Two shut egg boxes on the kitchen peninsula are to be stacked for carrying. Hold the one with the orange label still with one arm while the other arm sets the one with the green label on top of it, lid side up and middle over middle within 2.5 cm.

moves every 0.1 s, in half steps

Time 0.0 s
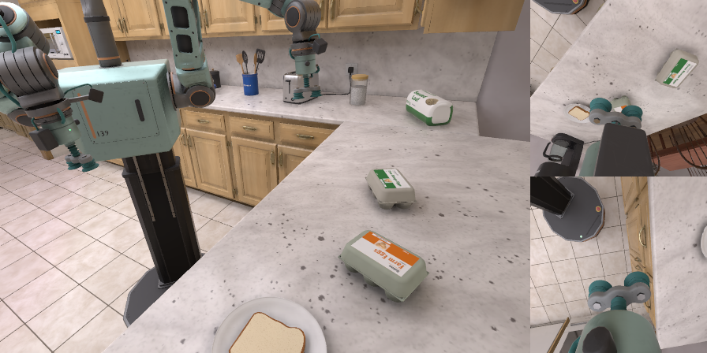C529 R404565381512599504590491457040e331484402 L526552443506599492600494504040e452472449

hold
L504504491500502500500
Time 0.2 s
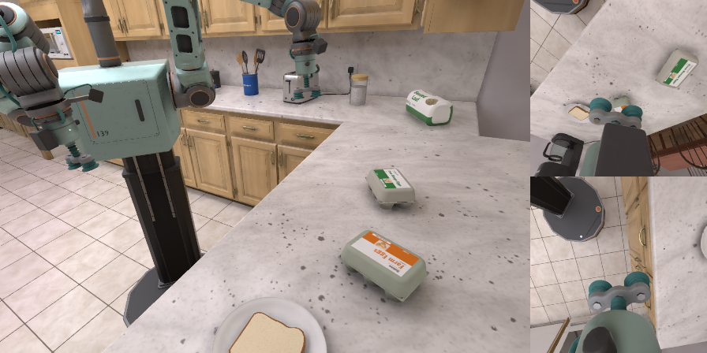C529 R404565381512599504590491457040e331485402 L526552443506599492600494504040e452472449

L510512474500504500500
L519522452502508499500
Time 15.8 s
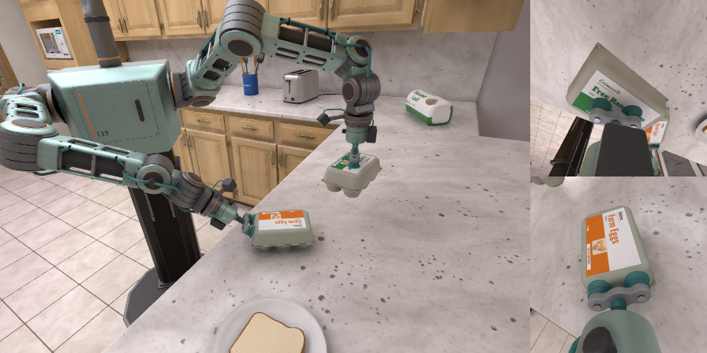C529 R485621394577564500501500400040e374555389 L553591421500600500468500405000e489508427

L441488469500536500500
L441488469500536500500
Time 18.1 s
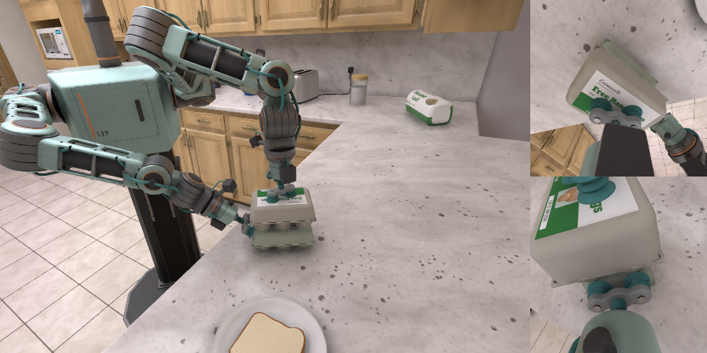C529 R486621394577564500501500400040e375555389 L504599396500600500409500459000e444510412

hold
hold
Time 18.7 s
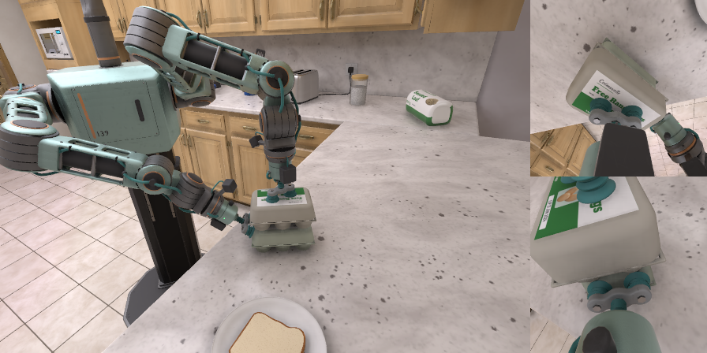C529 R486621394577564501501500400040e375555389 L504599396500600500409500458040e444510412

Le514468517
L501500502e528444533
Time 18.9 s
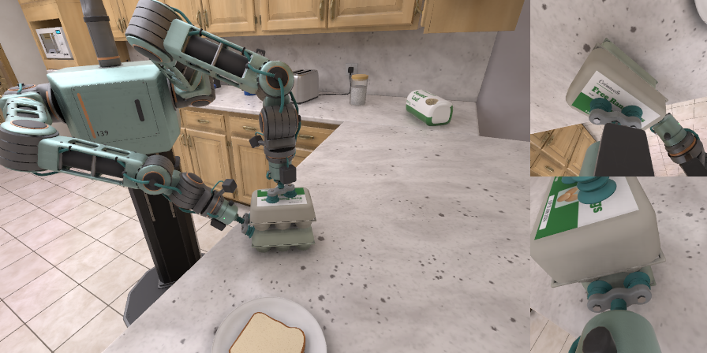C529 R486621394577564501501500400040e375555389 L504599396500600500409500458040e446507413

Le537438541
Le542440545
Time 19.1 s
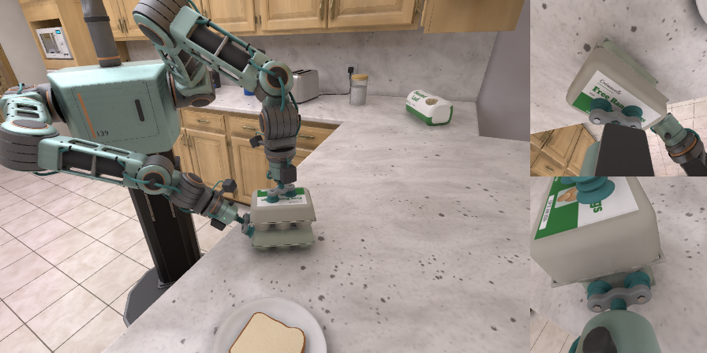C529 R486621394577564500501500400040e375555389 L504599396500600500409500458040e450500418

Le547446547
Le550452548
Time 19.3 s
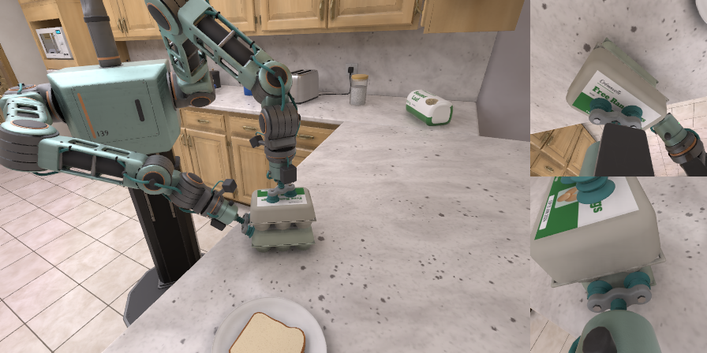C529 R486621394577564501501500400040e375555389 L504599396500600500409500458040e455494423

Le555460549
L498500501e560468549
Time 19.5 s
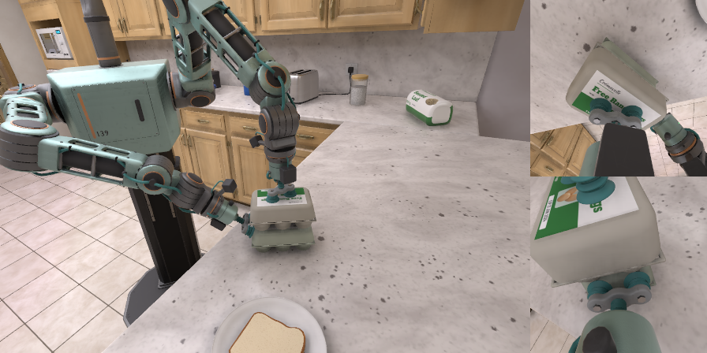C529 R485621394577564501501500400040e375555389 L504599396500600500409500458040e461490428

Le562474550
L500498500e563482547
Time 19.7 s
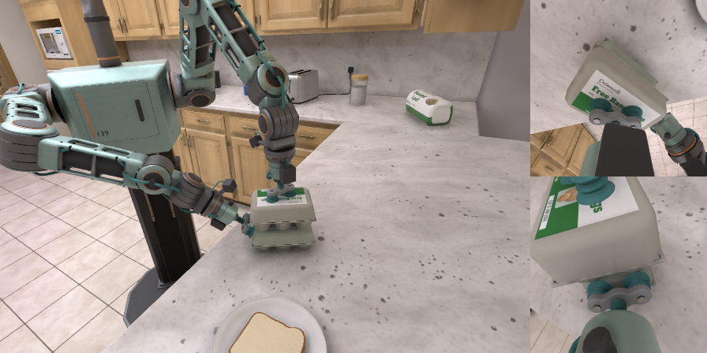C529 R486621394577564501501500400040e375555389 L504599396500600500409500459040e468487434

L500486500e538484536
R500500500 L497474499
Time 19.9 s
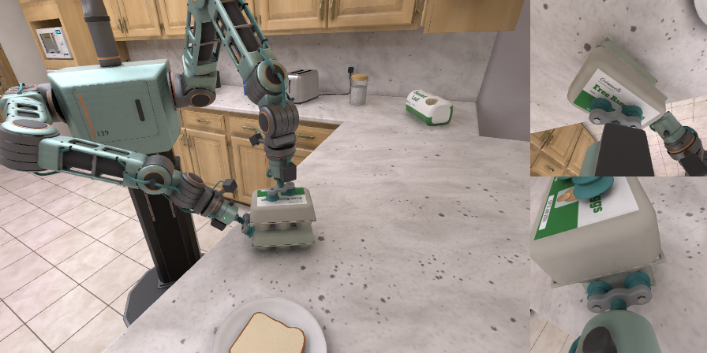C529 R486621394577564501501500400040e375555389 L504597396500600500409500459040e473485438

R486492499 L488474500500492496500
R467482498 L477482499499484489500
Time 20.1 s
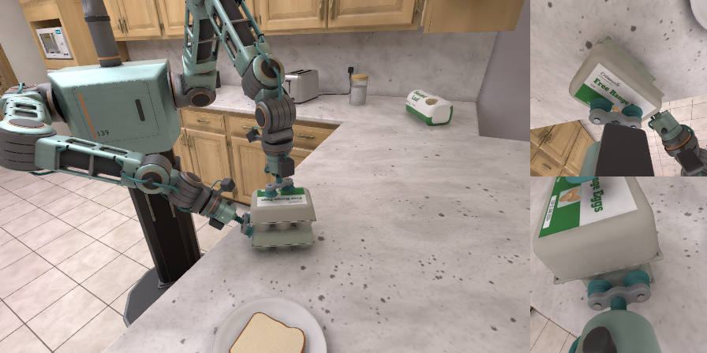C529 R485620394577564500501500400040e373554388 L504595396501600500410501456040e471483439

R447476495 L468488500498480485500
R429474492 L461490499499476482500
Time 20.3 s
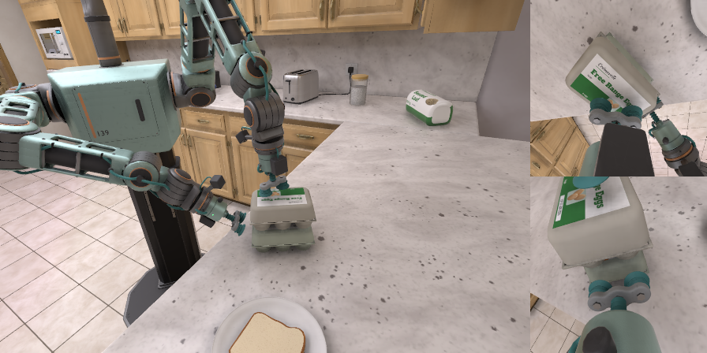C529 R477617393577564500501500400040e368552385 L499594396508600500415507448040e467481439

R413474489 L458492498498474480500
R405476487 L458496498495472480500
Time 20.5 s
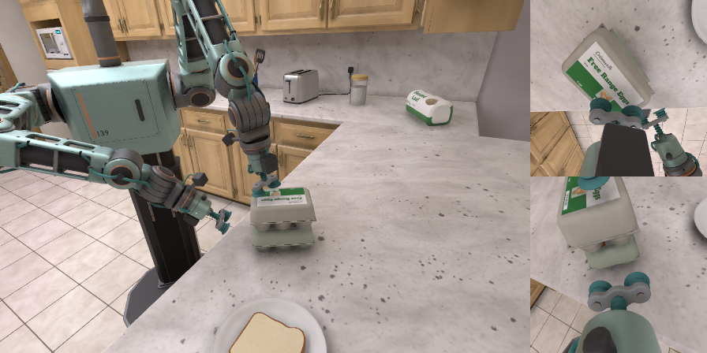C529 R467614392577564500500500400040e360548381 L495593396516599500422513439040e460480439

R401478487 L461500499495470480500
R400480485 L462502501493470479500e448500493
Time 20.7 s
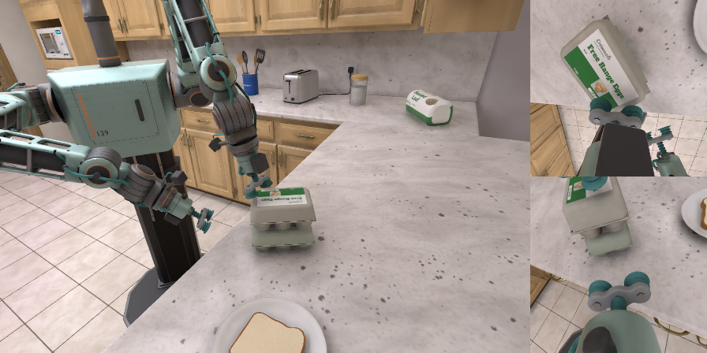C529 R457612391577564500500500400040e350545377 L490593396524597500430517430040e454479438

R399484483 L463506500493470479500e452502493
R399486483 L463508500491470480500
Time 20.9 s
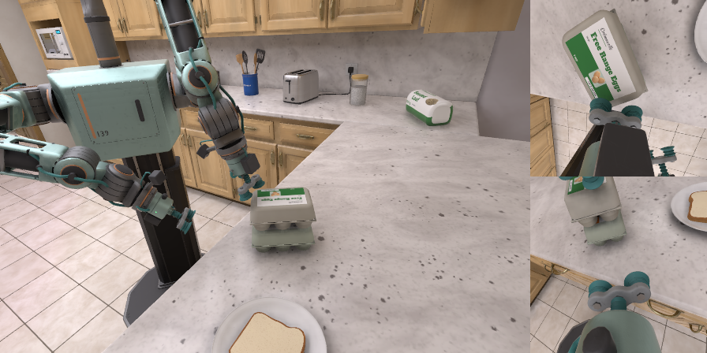C529 R446610389577564500500500400040e339543374 L486594396532595500440520422040e449480437

R402486484 L465512499490472478500
R407488486e406492496 L466516501490472478500e454516480
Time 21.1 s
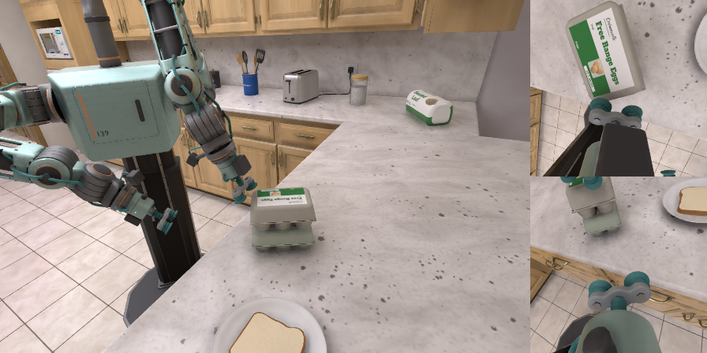C529 R435609387577564500500500400040e329541373 L483595396540592500451521416040e442481435

R420492488 L468518500488472479500e479516480
R435494491 L472522500486472478500e493520476
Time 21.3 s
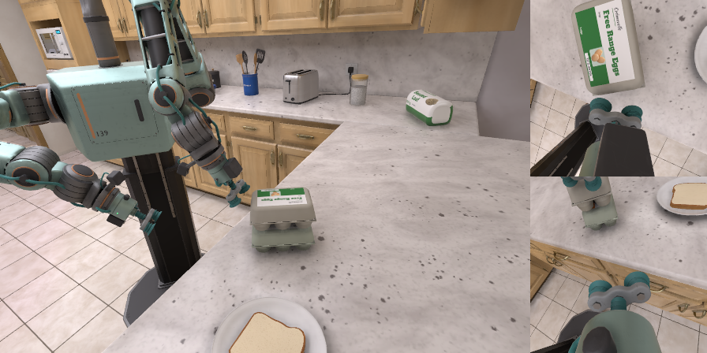C529 R426608386577564500500500400040e319540373 L479597396547588500462521410040e440483433

R454496492 L475526500486474478500e498528471
R469498494 L477530499484474479500e501534465
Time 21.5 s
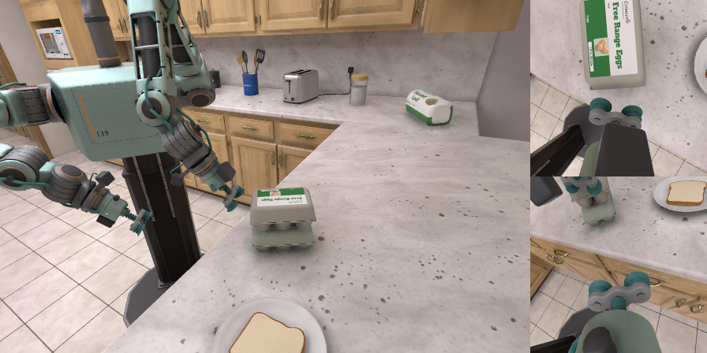C529 R423607385577564500500500400040e313540374 L477600396552585500470519407040e440486430

R482498496 L478532498484474479500e495542459
L483536498483476478500e487550457
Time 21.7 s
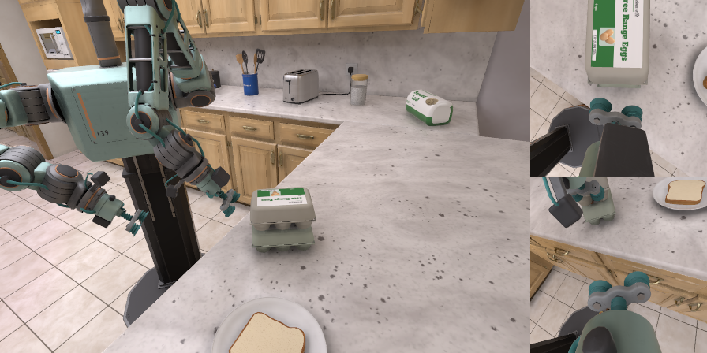C529 R420607385577564501501500400040e311539374 L474604396560580501483514402040e440490425

L489540501481478479500e488556454
L496542500482480480500e493560456
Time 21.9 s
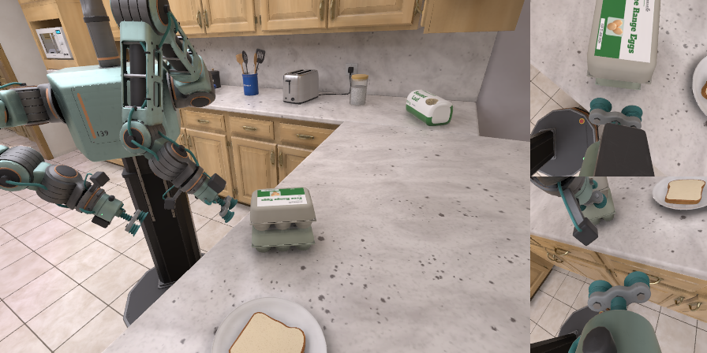C529 R420607385577564501501500400040e311539374 L473609396566575500492507401040e438496421

L503540501484482484500e504560459
L507536501488486486500e513556465
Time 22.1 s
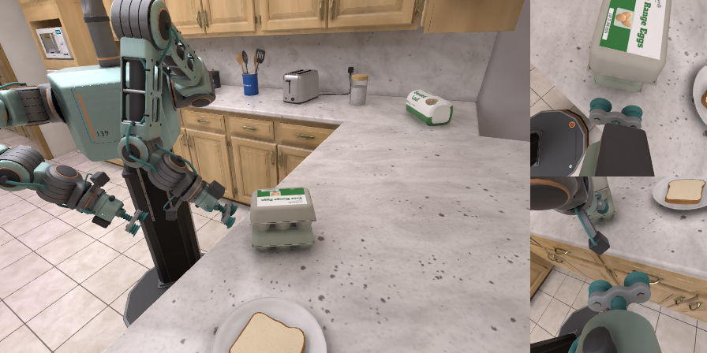C529 R420607385577564501501500400040e311539374 L473613396570571501499502400040e439503416

L510530501492492491500e519542473
L510526501e521534481
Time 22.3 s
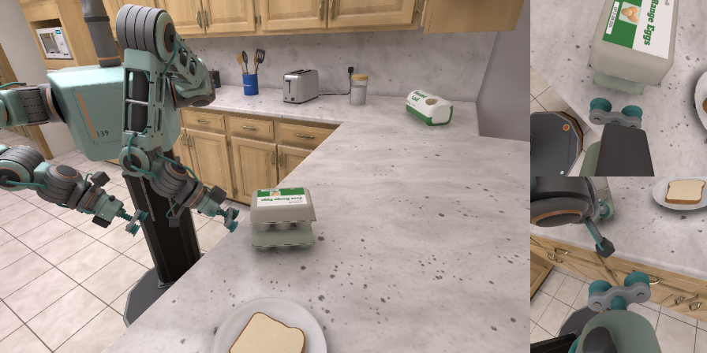C529 R420607385577564501501500400040e311539374 L474615396572569501501500400040e441507413

L507514501
hold
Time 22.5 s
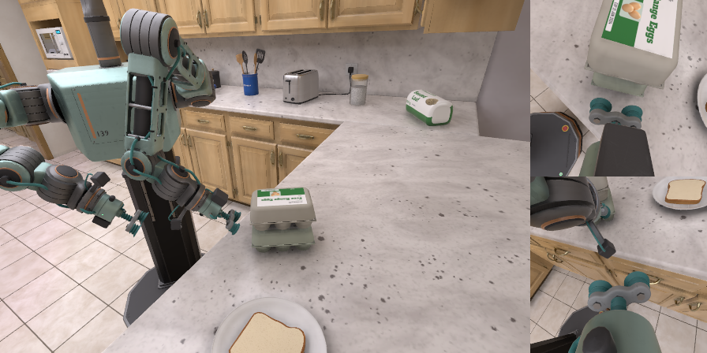C529 R421607385577564501501500400040e311539374 L475617396572569501501500400040e443510412

L501500502
hold
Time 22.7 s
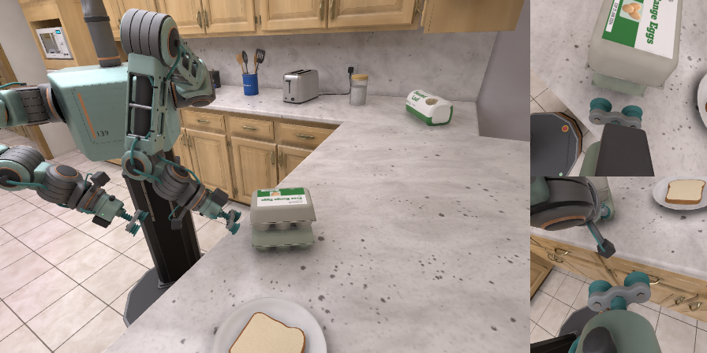C529 R420607385577564501501500400040e311539374 L475617396572569501501500400040e443510412

hold
L507506501
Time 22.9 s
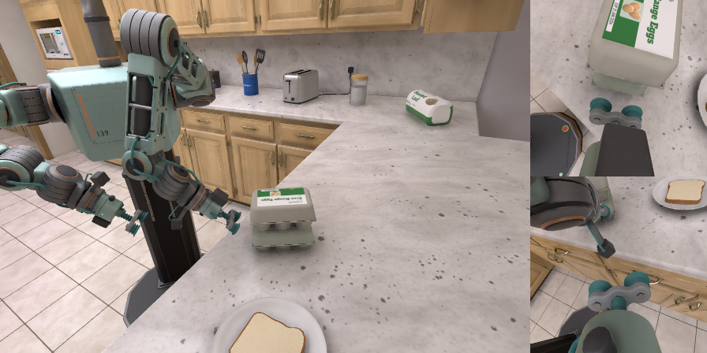C529 R420607385577564501501500400040e311539374 L475617396572569501501500400040e443510412

L516514500
L523518501
